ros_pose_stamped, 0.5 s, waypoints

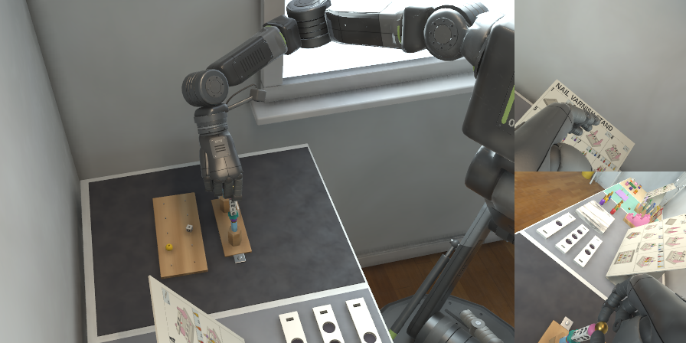R 392 -431 161, -1 0 -100, 45 89 -1, 3, tips 18 33 107, 19 58 108, 7 44 67, -10 41 59, -21 41 54. L 510 105 387, -5 -98 -18, -100 5 1, 96, tips 15 12 123, 21 -106 124, 4 -106 125, -13 -107 122, -28 -104 102. Base. Camera 944 234 1088, -48 -51 -71, -73 69 0
right_pose: {position: {x: 0.3915, y: -0.4305, z: 0.1605}, orientation: {x: -0.233, y: -0.972, z: 0.001, w: 0.007}}
right_gripper: {position: 0.0027}
right_thumb: {thumb_x: 0.0183, thumb_y: 0.0331, thumb_z: 0.1066}
right_index: {index_x: 0.0187, index_y: 0.0578, index_z: 0.1077}
right_middle: {middle_x: 0.0066, middle_y: 0.0437, middle_z: 0.0665}
right_ring: {ring_x: -0.0097, ring_y: 0.0414, ring_z: 0.0592}
right_little: {little_x: -0.0214, little_y: 0.0411, little_z: 0.0538}
left_pose: {position: {x: 0.5103, y: 0.1047, z: 0.3867}, orientation: {x: 0.530, y: -0.554, z: 0.439, w: 0.468}}
left_gripper: {position: 0.0960}
left_thumb: {thumb_x: 0.0150, thumb_y: 0.0120, thumb_z: 0.1231}
left_index: {index_x: 0.0211, index_y: -0.1056, index_z: 0.1242}
left_middle: {middle_x: 0.0040, middle_y: -0.1062, middle_z: 0.1253}
left_ring: {ring_x: -0.0126, ring_y: -0.1069, ring_z: 0.1215}
left_little: {little_x: -0.0282, little_y: -0.1044, little_z: 0.1022}
base: {forward: 0.0000, left: 0.0000, turn_left: 0.000}

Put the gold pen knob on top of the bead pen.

right_pose: {position: {x: 0.3915, y: -0.4329, z: 0.1609}, orientation: {x: -0.567, y: -0.824, z: 0.002, w: 0.005}}
right_gripper: {position: 0.0000}
right_thumb: {thumb_x: 0.0173, thumb_y: 0.0351, thumb_z: 0.1056}
right_index: {index_x: 0.0184, index_y: 0.0550, index_z: 0.1066}
right_middle: {middle_x: 0.0065, middle_y: 0.0437, middle_z: 0.0665}
right_ring: {ring_x: -0.0098, ring_y: 0.0415, ring_z: 0.0589}
right_little: {little_x: -0.0210, little_y: 0.0411, little_z: 0.0539}
left_pose: {position: {x: 0.5100, y: 0.1048, z: 0.3869}, orientation: {x: 0.530, y: -0.553, z: 0.440, w: 0.469}}
base: {forward: 0.0001, left: 0.0002, turn_left: 0.000}
